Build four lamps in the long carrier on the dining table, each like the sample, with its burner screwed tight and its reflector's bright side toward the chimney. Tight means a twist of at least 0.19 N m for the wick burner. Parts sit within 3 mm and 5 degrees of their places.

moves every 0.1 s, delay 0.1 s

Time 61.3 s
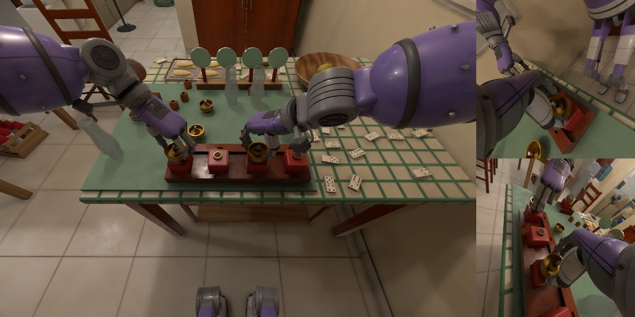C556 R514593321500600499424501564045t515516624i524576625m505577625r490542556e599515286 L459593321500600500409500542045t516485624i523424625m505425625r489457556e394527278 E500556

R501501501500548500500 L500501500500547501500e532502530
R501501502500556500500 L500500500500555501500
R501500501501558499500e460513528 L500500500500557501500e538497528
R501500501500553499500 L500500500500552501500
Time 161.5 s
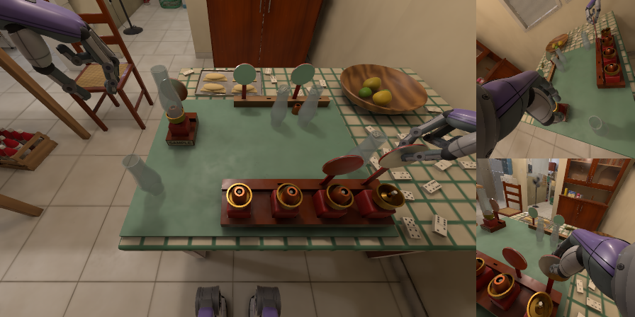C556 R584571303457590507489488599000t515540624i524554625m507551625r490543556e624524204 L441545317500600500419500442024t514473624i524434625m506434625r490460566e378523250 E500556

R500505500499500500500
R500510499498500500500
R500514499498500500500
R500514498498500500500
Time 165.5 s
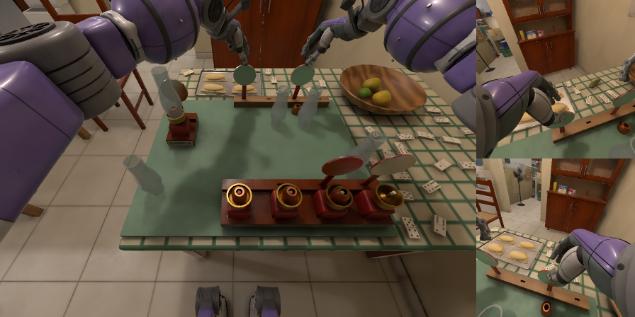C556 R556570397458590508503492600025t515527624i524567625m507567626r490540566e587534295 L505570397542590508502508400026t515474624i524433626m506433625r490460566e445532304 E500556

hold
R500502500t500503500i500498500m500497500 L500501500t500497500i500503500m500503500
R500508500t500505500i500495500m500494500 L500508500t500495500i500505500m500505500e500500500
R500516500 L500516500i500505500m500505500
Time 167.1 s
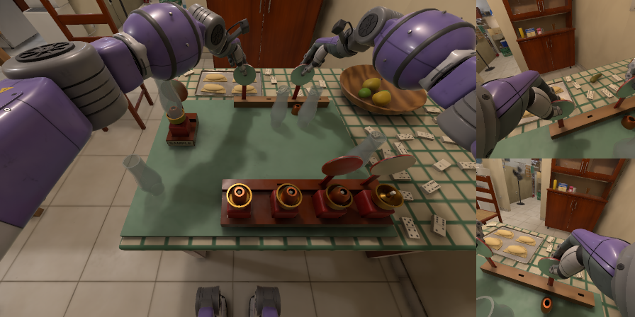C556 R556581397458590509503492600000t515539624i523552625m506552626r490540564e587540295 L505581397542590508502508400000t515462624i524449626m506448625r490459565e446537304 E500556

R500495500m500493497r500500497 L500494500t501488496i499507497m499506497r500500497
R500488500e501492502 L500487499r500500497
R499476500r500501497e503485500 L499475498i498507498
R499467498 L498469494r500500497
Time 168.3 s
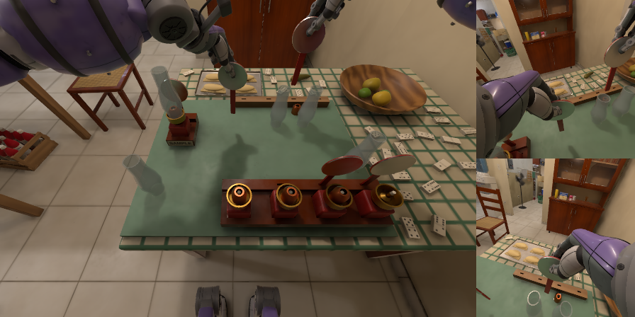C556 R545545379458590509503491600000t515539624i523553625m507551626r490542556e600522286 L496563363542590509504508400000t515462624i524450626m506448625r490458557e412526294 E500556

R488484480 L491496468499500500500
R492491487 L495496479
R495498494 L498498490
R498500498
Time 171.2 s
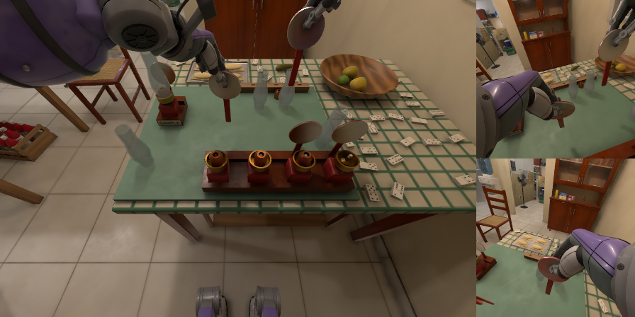C556 R537538366458590509503491600000t515539624i524553625m506551626r490543556e605519282 L492559347542590509505507400000t515462625i524452625m506448625r490457556e403524287 E500556

R475523456501498500500 L494498476496496501500
R472525452502497500500e511507488 L493499473496495501500
R471528450501497500500e508507491 L493500470495495500500
R472527452501497500500e505508495 L493503472495495500500
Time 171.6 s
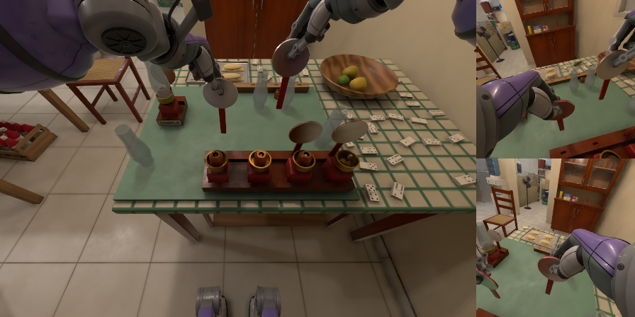C556 R528547349458590510500489599000t515539624i524553625m506551626r490543556e609523277 L489559337541591507511503401000t515462624i524450626m506448625r490457556e401523285 E500556

R474528455501497500500 L494507477496496500500
R479527465 L497512486
R485525475500498500500 L499513494499499500500
R492521487 L499511498
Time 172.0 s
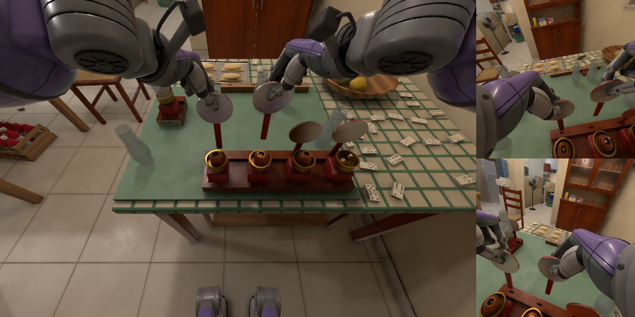C556 R517558330458590511496487599000t515539624i524553625m506551626r490543556e610527276 L487561328541591505516498401000t515462624i524450626m506448625r490457556e398524282 E500556

R498516495 L500508500
R500508499
hold
Rm499493496
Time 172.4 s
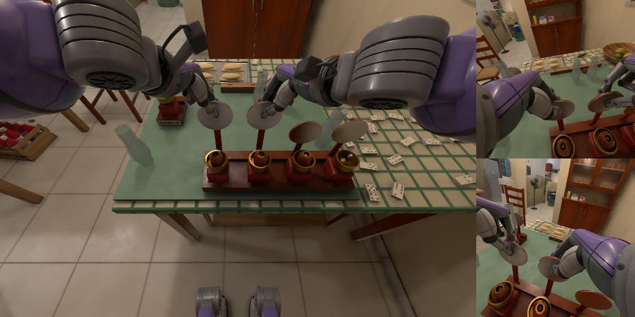C556 R515565327457590510495487599000t515539624i524553625m506551626r490543556e610531277 L487565327541591505517497401000t515462624i524450626m506448625r490457556e398526282 E500556

hold
hold
hold
hold
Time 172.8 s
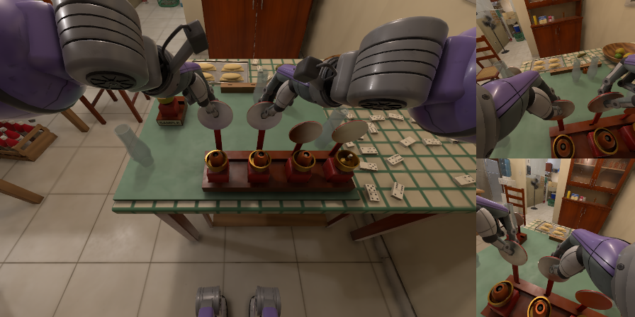C556 R515565327457590510495487599000t515539624i524553625m506550625r490543556e610531277 L487565327541591505517497401000t515462624i524450626m506448625r490457556e398526282 E500556

R500500501
hold
hold
hold
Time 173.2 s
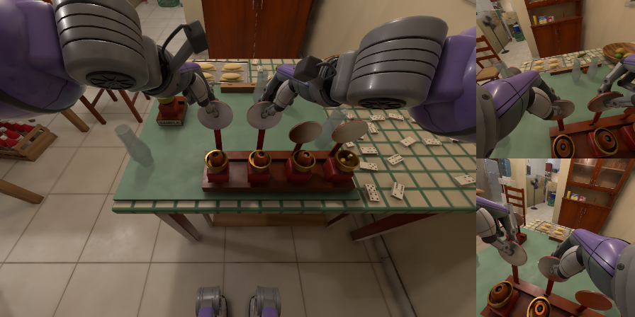C556 R515565327457590510495487599000t515539624i524553625m506550625r490543556e610531277 L487565327541591505517497401000t515462624i524450626m506448625r490457556e398526282 E500556

R499500500502499500500 L498500499503503500500e495498495
R498500501503499501500 L497500499506505499500
R499500500502499501500 L498500499
L500500499501502499500
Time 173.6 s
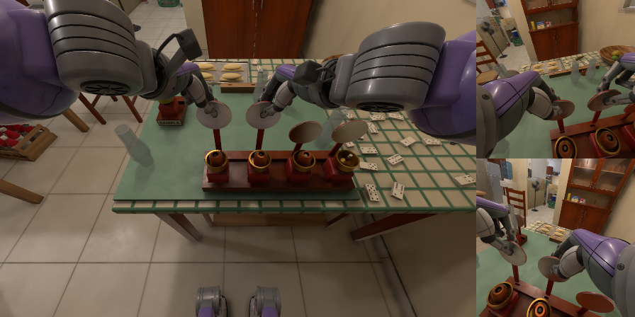C556 R515565327457589512494484599000t515539624i524553625m506550625r490543556e610531277 L486565327542590508513502401000t515462624i524450626m506448625r490457556e396526280 E500556

hold
L500500500
hold
hold
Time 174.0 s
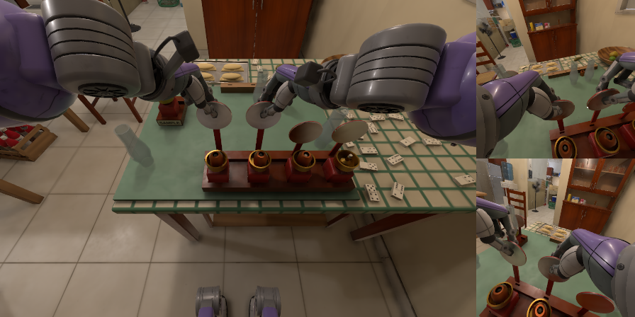C556 R515565327456589512494484599000t515539624i524553625m506550625r490543556e610531276 L487565327542590507512502401000t515462624i524450626m506448625r490457556e395526280 E500556

R500503499499500500500 L500503500499500500500
R499506499498500500500 L500506500498500500500
R499508499498500499500 L500507500
R500507499 L500506500
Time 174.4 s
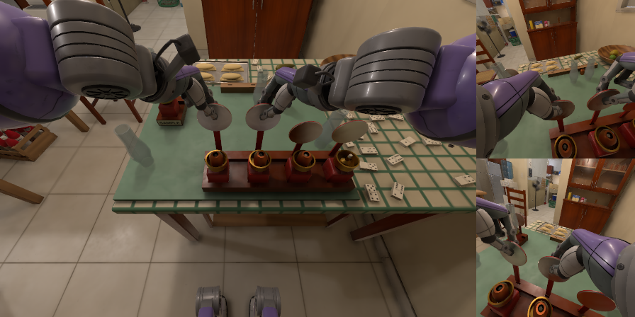C556 R514567327456589510494486599000t515539624i524553625m506550625r490543556e610532276 L486566327542590506512501401000t515462624i524450626m506448625r490457556e395527280 E500556

R500506500 L500506500
R500505500 L500506500
R500505500 L500506500
R500505500 L500505500
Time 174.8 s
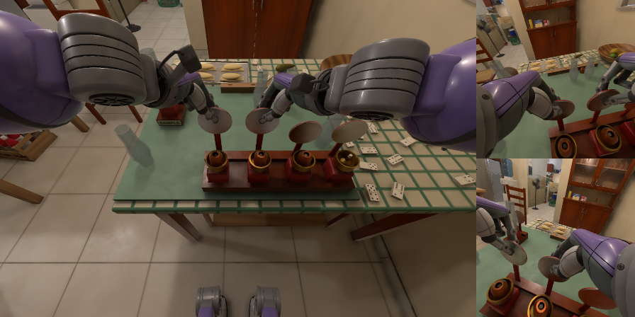C556 R515569327457590510494486599000t515539624i524553625m506550625r490543556e610533277 L487569327543590506512501401000t515462624i524450626m506448625r490457556e396528280 E500556

hold
Lt501486495
R500500500
hold
R500501500
R500505500499500500500e501497500 L500501499
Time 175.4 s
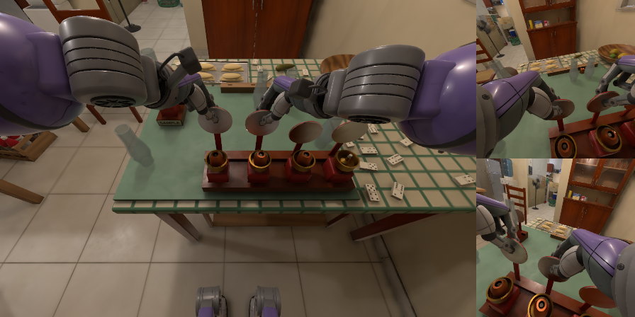C556 R515570327457590510494486599000t515539624i524553625m506550625r490543556e610534277 L487569327543590506512501401000t515461624i524450626m506448625r490457556e395529280 E500556

R500510500498500500500e500501500 L500498499
R500513500498500500500e499505500 L500494500
R500514498498500500500e501506499 L500491500
R500511498 L500491500
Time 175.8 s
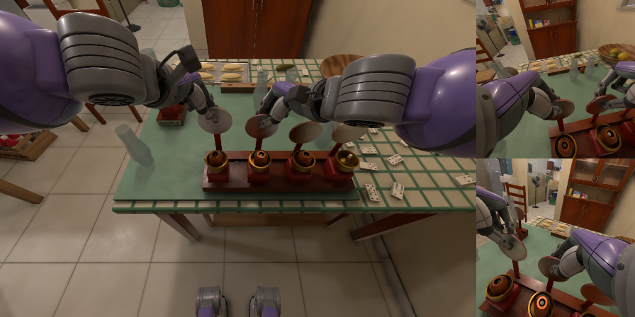C556 R515574327457590508494488599000t515539624i524553625m506550625r490543556e610535277 L487568327543590506512501401000t515461624i524450626m506448625r490457556e396528280 E500556

R500507499499500500500 L500493500
R500504500 L500496500
hold
hold
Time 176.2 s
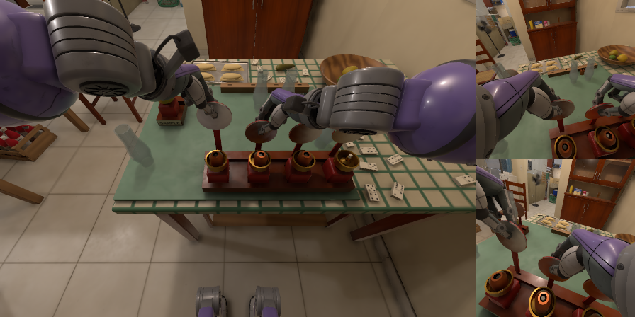C556 R515577326457590506494490599000t515539624i524553625m506550625r490543556e610536276 L487565327542590506512501401000t515461624i524450626m506448625r490457556e396526280 E500556

hold
R500502500t499505498i500498499m500497498
Rt499500500i500499500m500499500
Rt500499500i500501500m500501500
R500501500t500498500i500502500m500502500
R500496500t500498500i500503500m500502500
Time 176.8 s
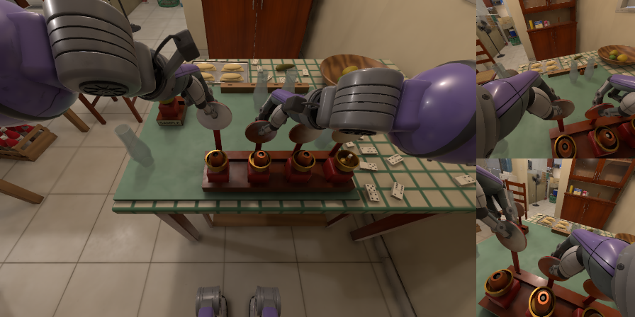C556 R515578326457590506494490599000t515537624i524553626m506551626r490543556e610536276 L487565327542590506512501401000t515461624i524450626m506448625r490457556e396526280 E500556

R500488500t500498500i500503500m500503500
R500475500t500492500i500509500m500511500r500498504
R504465499500498499500t500491500i500510500m500513500r500497506
R520465497500489494500t500494500r500498507
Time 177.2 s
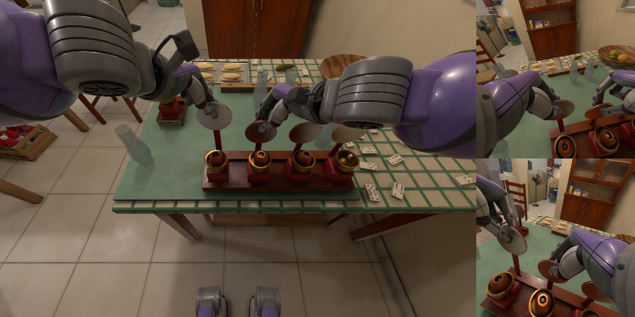C556 R515573326457590506494490599008t515534624i524558625m506556625r490543556e610534277 L487565327542590506512501401000t515461624i524450626m506448625r490457556e396526280 E500556

R537468495499479489500r500499506
R550471493500472486500r500500504
R554473492502468485500r500500503
R555475490504467484500
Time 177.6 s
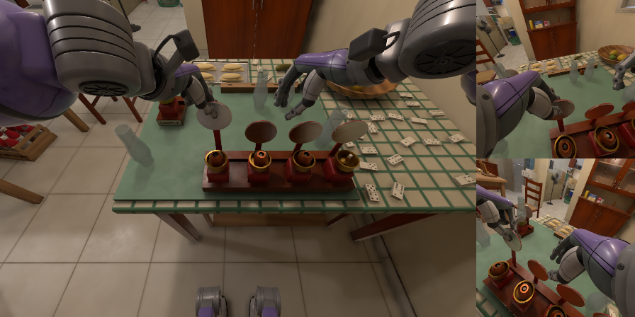C556 R528559324469595497468493595023t515528624i524566625m506566626r490540564e617525266 L487565327543590506512501401000t515461624i524450626m506448625r490457556e395526280 E500556

R554476490505468485500
R548479490506471487500e508494479 Le500499500
R541483492506476489500
R529489494504483492500
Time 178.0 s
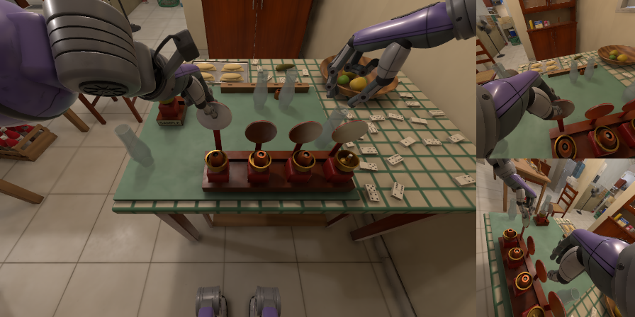C556 R551549320491600496429497571023t515528624i524566625m506566626r490540566e623523254 L487565327543590506512501401000t515461624i524450626m506448625r490457556e396527280 E500556

R519493497503489495500
R509497499501495497500
hold
R500500500
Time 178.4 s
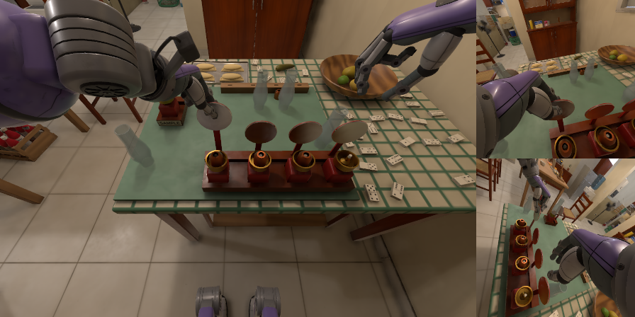C556 R560546318500600500418499557023t515528624i524566625m506566626r490540566e624523251 L487565327543590506512501401000t515461624i524450626m506448625r490457556e396527280 E500556

R500500500500500500500
hold
hold
L500499502501501500500
L500499504501502500500
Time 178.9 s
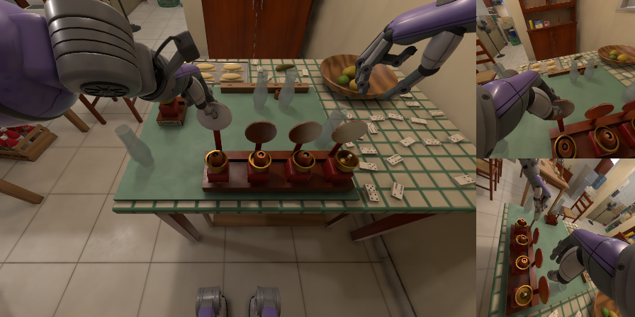C556 R560546318500600500418500557023t515528624i524566625m506566626r490540566e624523251 L487565327542590506512501401000t515461624i524450626m506448625r490457556e396527280 E500556

L499500503501502500500
hold
L500500500
hold
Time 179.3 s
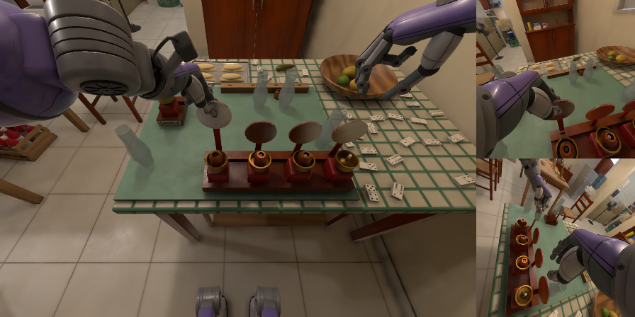C556 R560546318500600500418500557023t515528624i524566625m506566626r490540566e624523251 L486565328543590506509502400000t515461624i524450626m506448625r490457556e395527279 E500556

hold
hold
L500503498500501499500
L500507496
L500508497500501500500
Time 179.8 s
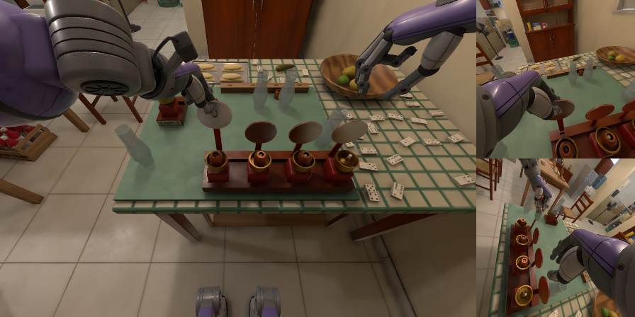C556 R560546318500600500418500557023t515528624i524566625m506566626r490540566e624523251 L487565328543590506509502400000t515461624i524450626m506448625r490457556e395527279 E500556

L500506499
L500505500
L500505500t500487495i499504498
L500506500
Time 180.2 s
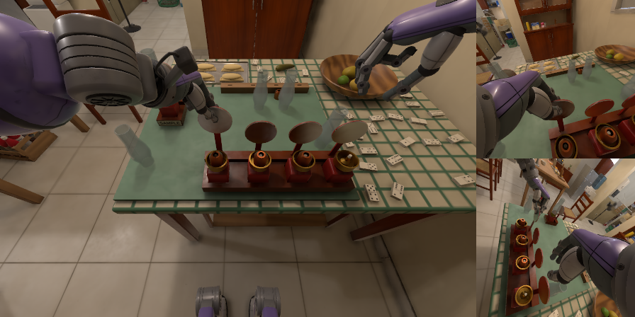C556 R560546318500600500418500557023t515528624i524566625m506566626r490540566e624523251 L487568327543590505508502400000t515461624i524450626m506448625r490457556e395529279 E500556

L500506500
hold
hold
hold
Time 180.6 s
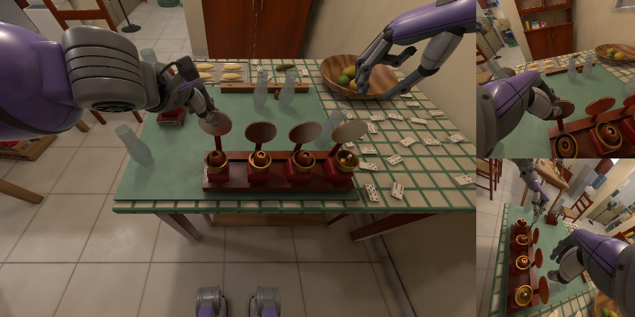C556 R560546318500600500418500557023t515528624i524566625m506566626r490540566e624523251 L487571327543590505508502400000t514462624i524451625m506448625r490457556e395530279 E500556

L500505499499498500500
L500510499498497500500
L500514499498497500500
L500515498498499500500e501504501
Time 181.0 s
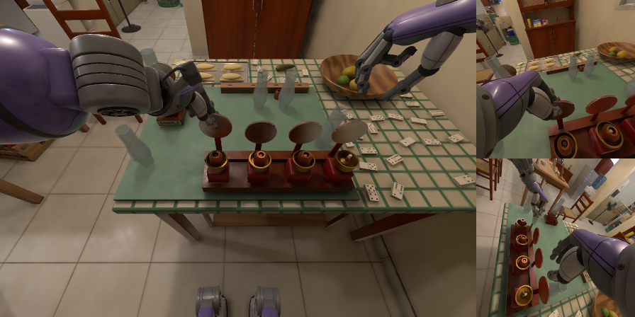C556 R560546318500600500418500557023t515528624i524566625m506566626r490540566e624523251 L487573327543590505511500401000t514462624i524451625m506448625r490457556e395531279 E500556

L500511498
L500506500499500500500
L500503500
hold
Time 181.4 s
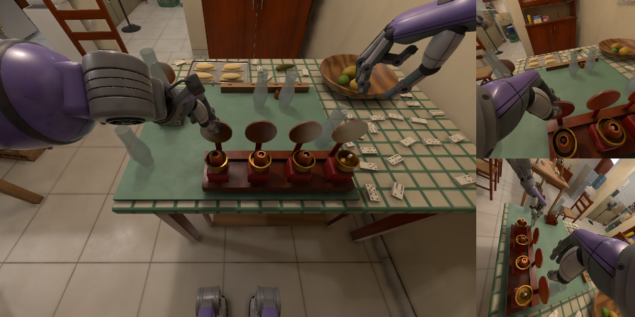C556 R560546318500600500418500557023t515528624i524566625m506566626r490540566e624523252 L487577326543590503512498401000t514462624i523451625m506448625r490457556e395532279 E500556

hold
R499502504500501500500t500497500i499503500m500502500 L500501500t501489496i500502499m500505497
R499503510500503500500t500492500i499508500m500508500 L500502500t500496499i500501500m500502499
R497506519500506500500t500486500i500513500m500513500 Lt500501500i500499500m500499500
R495508527500508500500t500483500i500516500m500517500 L500501500t500501500i500498501m500498500
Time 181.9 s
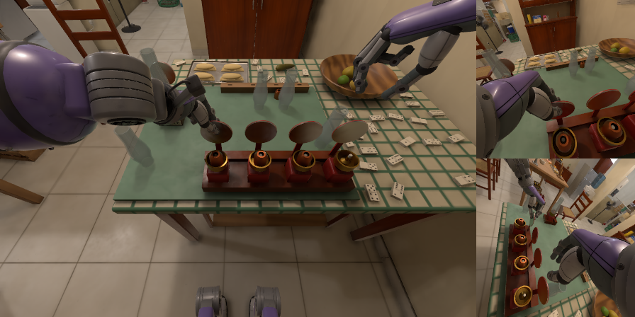C556 R560546320500600500419500559029t515525624i524569625m506569626r490540566e623523253 L487577326543590503511498401000t514462624i524451625m506448625r490457556e395532280 E500556

R494510537500511500500t500482500i500517500m500517500e489497524 L500496500t500501500i500497501m500498500
R493513545500514500500i500512500e487496529 L500488500t500501499i501495501m500497500
R491515551501516500500e484498533 L499476500t500505499i500492500m500494500r500501502
R491516554501517499500e480500535 L495470501500503501500t501510500i500485500m500489500r500501505
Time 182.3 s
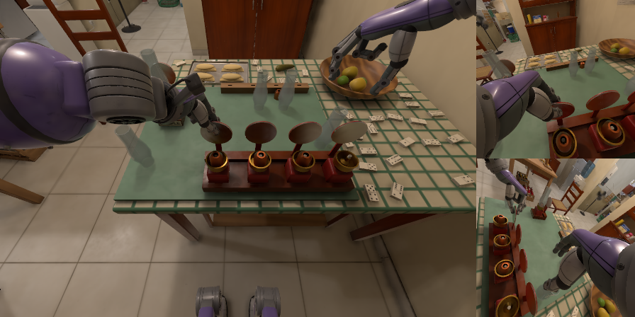C556 R558551335500600499429500570068t514505624i524588626m506589626r490540566e619522263 L487576326543590503512498401002t514464624i524449626m506446625r490457556e395532280 E500556

R491515555501517499500e476499537 L480475502500515504500t501515500i500482499m500485500r500501505
R490515555501517500500e474500535 L463485504500527508500t501517500i500480499m500482500r500501505
R490515551501516500500e473500532 L452495504502534510500t500518500i500481500m500482500r500501505
R492513545501514500500 L451499504504535510500t500518500i500482500m500482500r500501504
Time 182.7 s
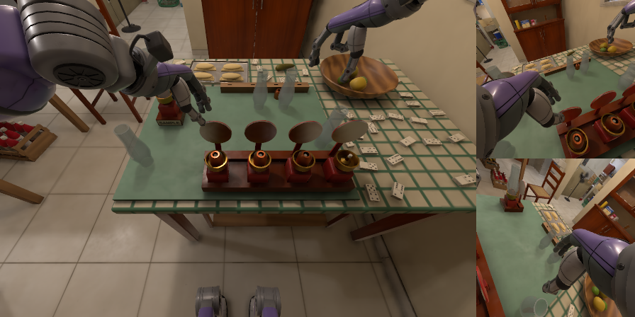C556 R553557357500600499448501585072t514503624i524590626m506590626r490541566e609521278 L478566326537593495492498400033t515479624i524431625m506430625r490458561e389525272 E500556

R494512544501514500500 L450503503505537510500t500515500i500485500m500485500r500501503
R494514544501514500500 L449505503506537510500t500508500r500501502
R492513544501513499500 L448504502507538510500t500502500
R492513544501513499500 L447503502509539509500
